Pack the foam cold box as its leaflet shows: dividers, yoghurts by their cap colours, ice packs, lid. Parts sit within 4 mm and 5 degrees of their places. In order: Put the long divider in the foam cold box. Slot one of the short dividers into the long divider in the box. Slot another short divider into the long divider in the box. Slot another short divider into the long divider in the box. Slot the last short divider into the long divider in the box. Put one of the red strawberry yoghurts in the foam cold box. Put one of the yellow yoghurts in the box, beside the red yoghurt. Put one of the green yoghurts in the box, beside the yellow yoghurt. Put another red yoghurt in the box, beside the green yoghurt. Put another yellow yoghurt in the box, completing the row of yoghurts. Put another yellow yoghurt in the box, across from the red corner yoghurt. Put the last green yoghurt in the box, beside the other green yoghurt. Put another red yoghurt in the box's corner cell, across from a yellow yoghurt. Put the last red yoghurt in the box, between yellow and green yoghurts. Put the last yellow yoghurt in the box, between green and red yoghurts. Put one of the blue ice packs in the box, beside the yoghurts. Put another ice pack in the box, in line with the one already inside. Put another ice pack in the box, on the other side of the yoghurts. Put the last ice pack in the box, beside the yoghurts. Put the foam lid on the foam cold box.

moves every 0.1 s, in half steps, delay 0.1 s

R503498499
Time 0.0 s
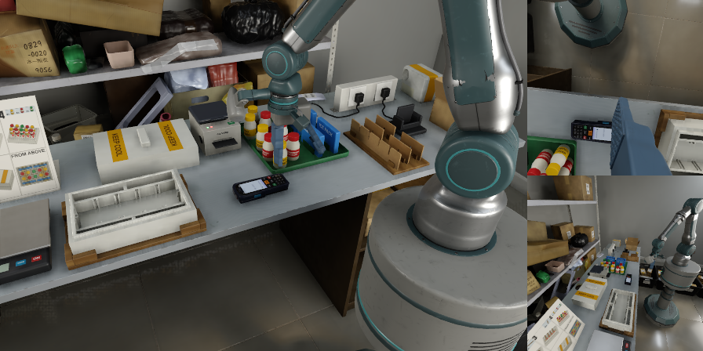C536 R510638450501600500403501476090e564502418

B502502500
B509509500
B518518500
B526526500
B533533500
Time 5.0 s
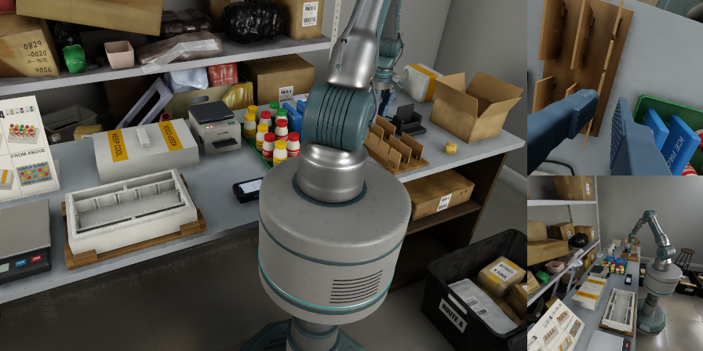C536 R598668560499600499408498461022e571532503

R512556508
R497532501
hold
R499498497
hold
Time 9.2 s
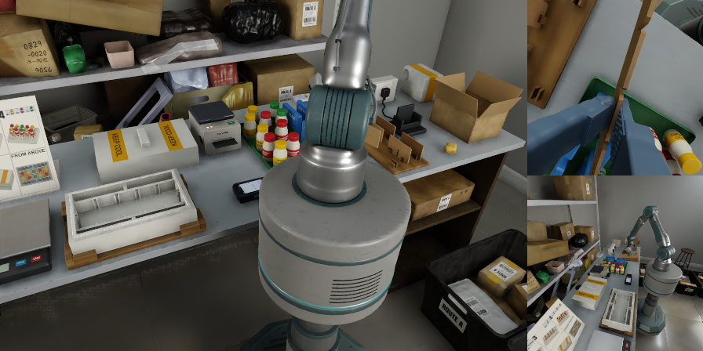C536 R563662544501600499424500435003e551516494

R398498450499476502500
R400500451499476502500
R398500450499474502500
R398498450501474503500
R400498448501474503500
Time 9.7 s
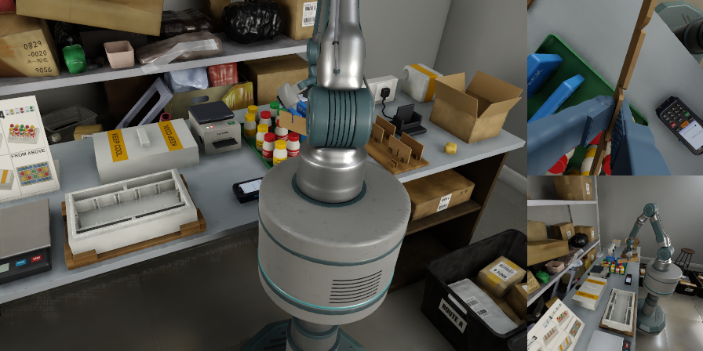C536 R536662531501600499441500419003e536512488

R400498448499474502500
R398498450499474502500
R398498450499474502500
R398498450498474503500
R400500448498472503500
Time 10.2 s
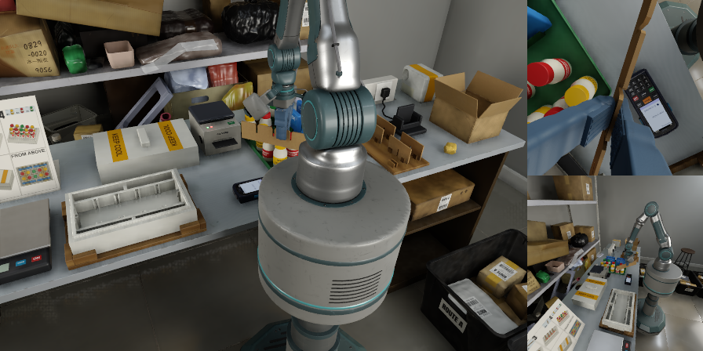C536 R509662518502600499463500407003e520509482

R400500451499472502500
R400498451499474502500
R398498450498474503500
R400498448498474503500
R400498448498474503500
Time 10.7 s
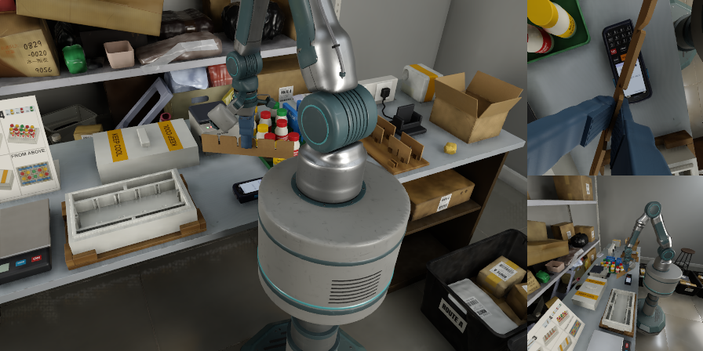C536 R482662505502600499487500401003e505510474

R400498451498474503500
R400498451498474503500
R401498450499476502500
R400498448499476502500
R398498450498476503500
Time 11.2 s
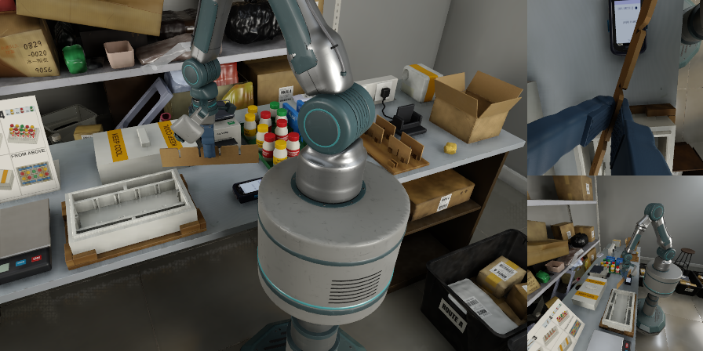C536 R455662491502600499511499401003e491513466

R400498451498478503500
R400496451498478503500
R401498450499480502500
R401498450499480502500
R401500450499480502500
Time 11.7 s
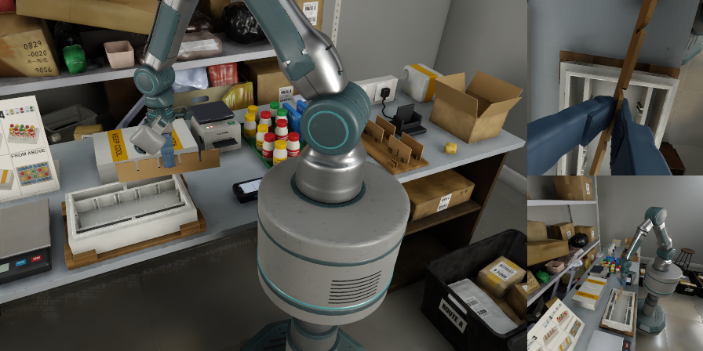C536 R429662478502600499531498405003e478518458

R400502451499484502500
R403508453499486502500
R421516460
R443522471
R471514485499500504500
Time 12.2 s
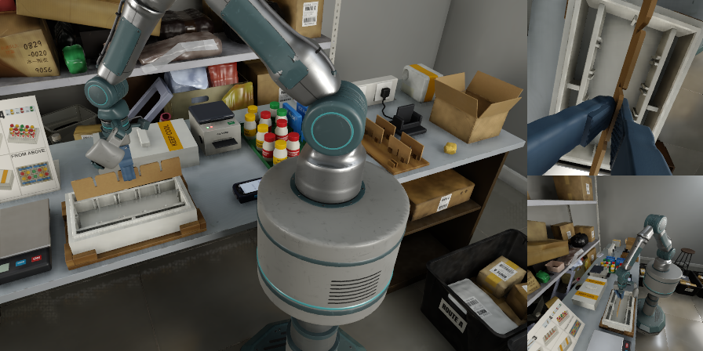C536 R406666468503600499540498408003e465528452

R492504494
hold
hold
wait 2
R504498501
hold
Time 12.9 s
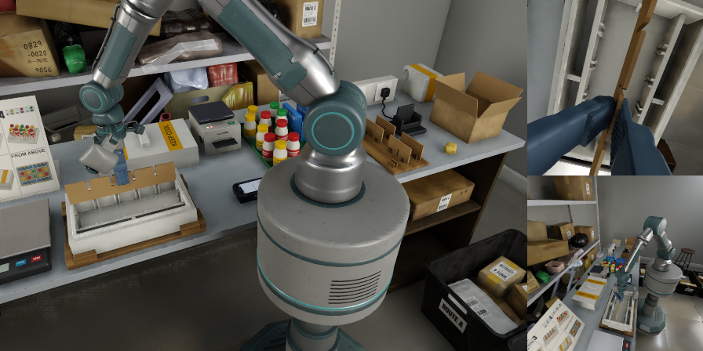C536 R405667467501600499540498408003e464529452

hold
hold
R505508493
R507520490
R507526493
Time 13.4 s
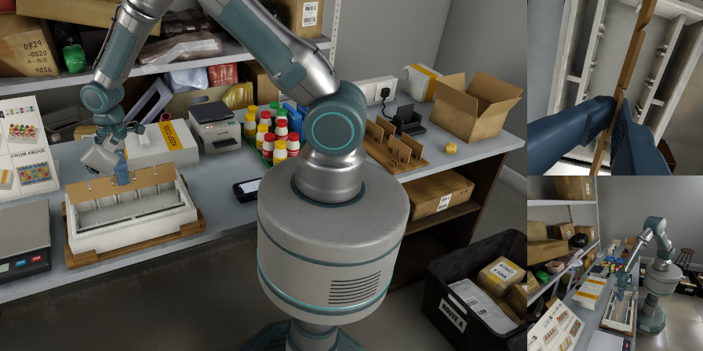C536 R405668466501600499540498408003e463530452

R505522496502500501500
R503522499
R503524499
R501528498
R501530498
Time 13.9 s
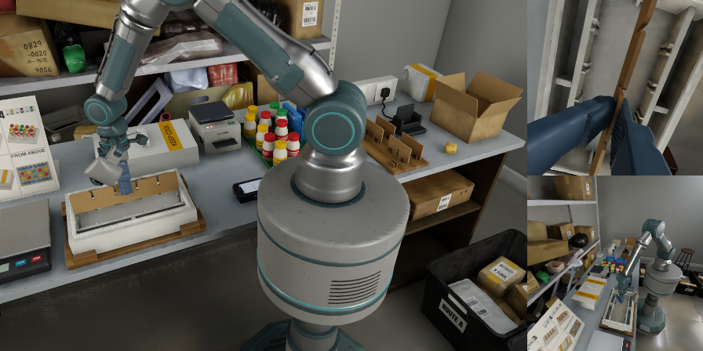C536 R406676466501600499540499408003e460534453

R503530499
R503528499
R501524498
R501518498
R501508498
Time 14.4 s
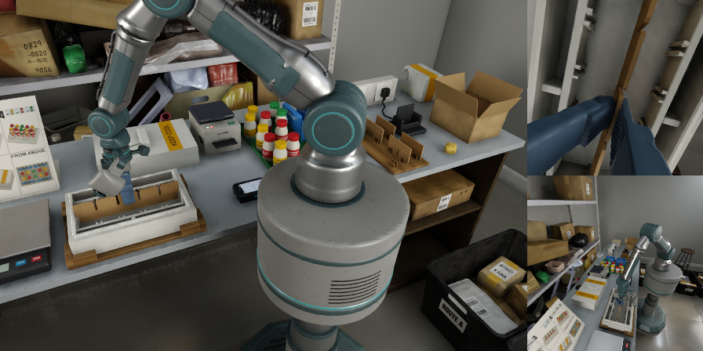C536 R406684466501600499540499408003e456539454

hold
hold
R504498498500500500510
hold
hold
hold
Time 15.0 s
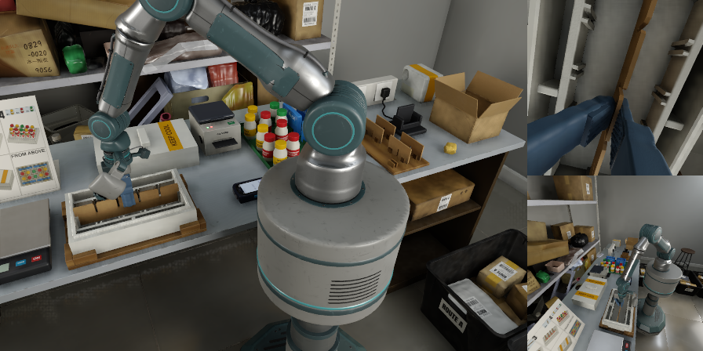C536 R406685466501600500540499408011e456539454

hold
hold
hold
R502470497
R504438498
R507410500
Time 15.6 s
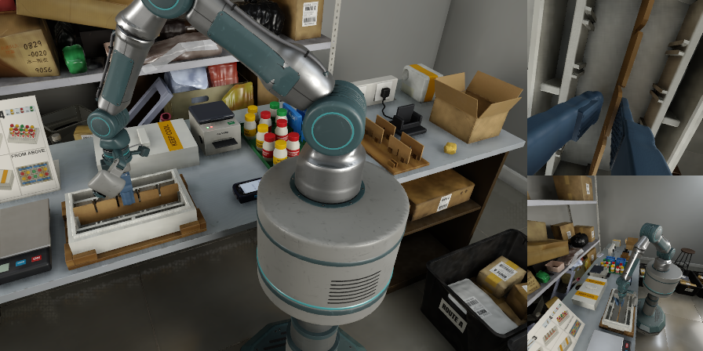C536 R406679466501600500540499408016e459535453

R515402506
R545418519500506500500
R578446531500512500500
R598472540498516499500
R603488544499518497503
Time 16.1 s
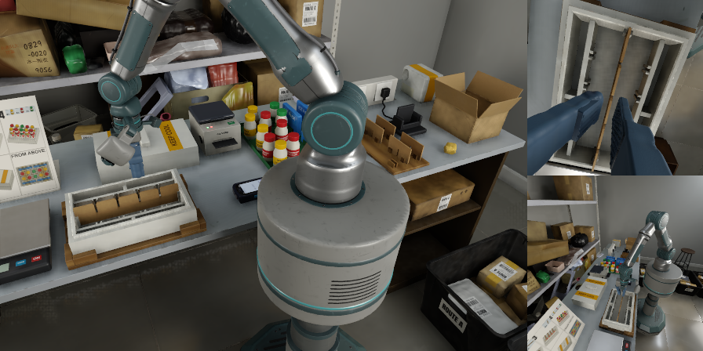C536 R420661472500600499533499406016e475520454

R605496545501520498500
R604498542501520498504
R606498543501522498500
R606498543501522498500
R606498543501524498500
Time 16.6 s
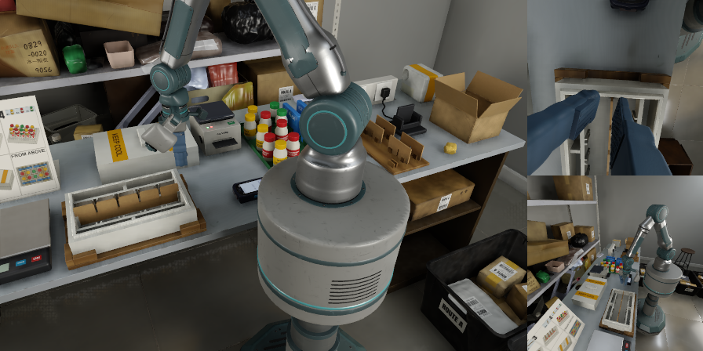C536 R448661484500600499514499401020e488512461

R606500543501524498500
R605500545501524498500
R605498545501526498503
R605498545501526498500
R606500543501526498500
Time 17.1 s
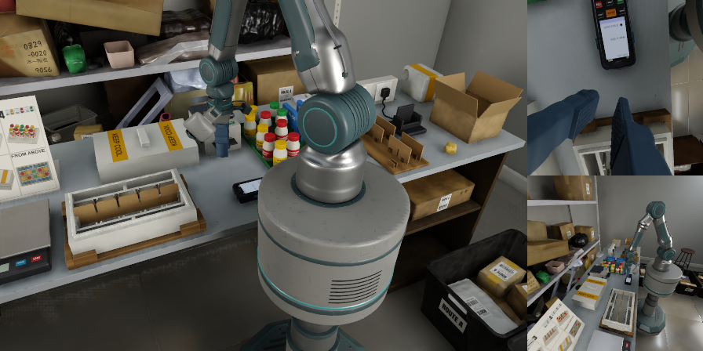C536 R476661496500600499491498400023e503508469

R606500543502526497500
R605498545502526497500
R605498545501526498500
R607498546501528498500
R608498544502528497500
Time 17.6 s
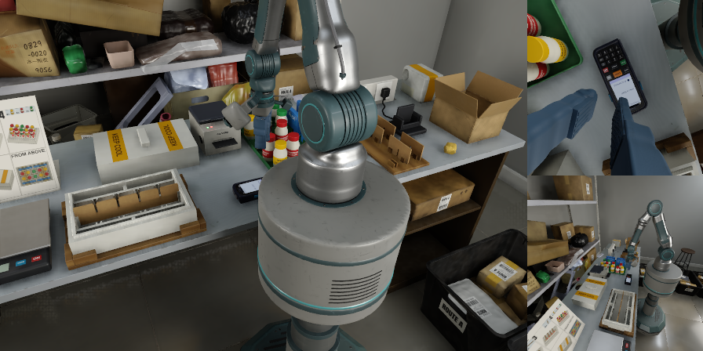C536 R504661508499600498466498406023e518507477

R606498543502526497500
R605498545502526497500
R607500546501528498500
R607500546499528497500
R606498543501526496500
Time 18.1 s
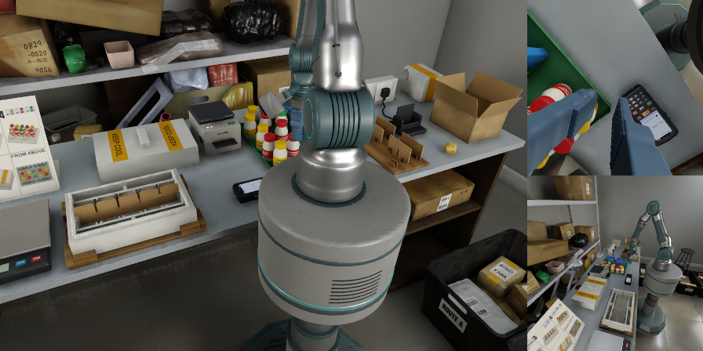C536 R531661519499600499444498417023e534508483

R605498545502526497500
R605498545502526497500
R605498545499524497500
R605498545499524497500
R605498545499524497500
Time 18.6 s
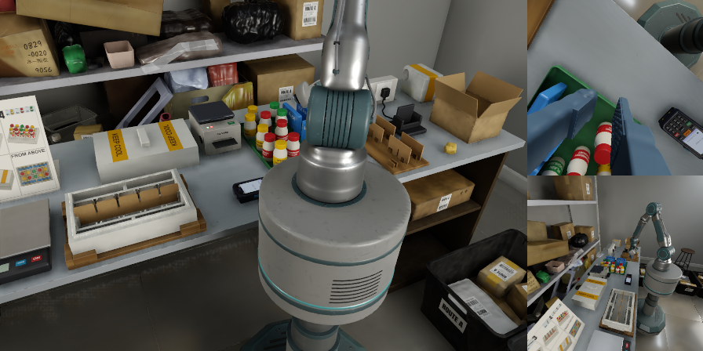C536 R559661531499600499426498433023e550512488

R603498544502524497500
R603498544502522497500
R603498544499522497500
R603498544499520497500
R603500544501520498500
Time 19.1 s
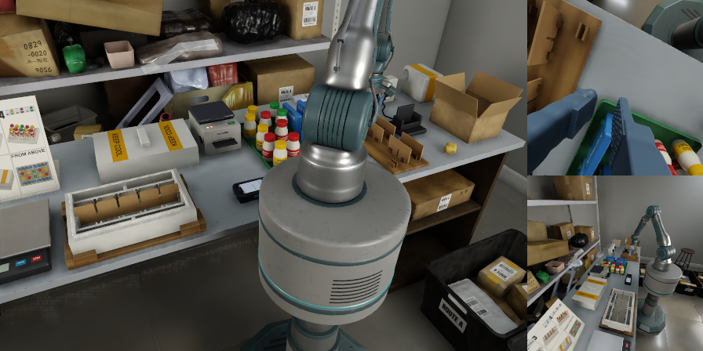C536 R590661544499600499413498451023e564519492

R603504544501518498500
R602514543499516497500
R594530540501510496500
R583546535
R556556524
